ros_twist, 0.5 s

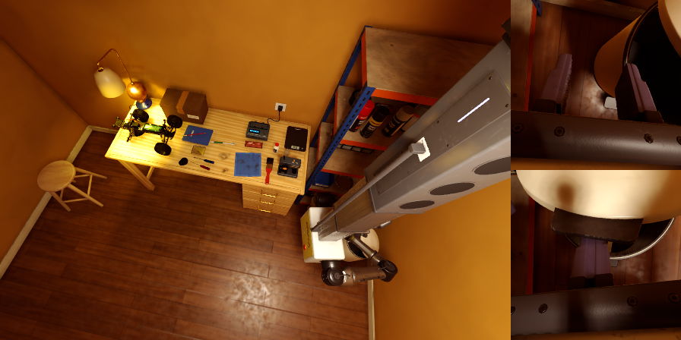R 379 56 486, 70 0 -71, 0 -100 0, 0. L 473 214 432, 64 -16 -75, -19 -98 5, 47. Base. Camera -464 -269 2287, 3 44 -90, 100 0 3

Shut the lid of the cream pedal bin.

right_twist: {linear: {x: -0.074, y: 0.022, z: -0.197}, angular: {x: 0.00, y: -0.11, z: 0.00}}
right_gripper: {position: 0.000}
left_twist: {linear: {x: 0.001, y: 0.002, z: -0.001}, angular: {x: 0.00, y: 0.00, z: 0.01}}
left_gripper: {position: 0.047}
cmd_vel: {linear: {x: 0.000, y: 0.000}, angular: {z: 0.000}}
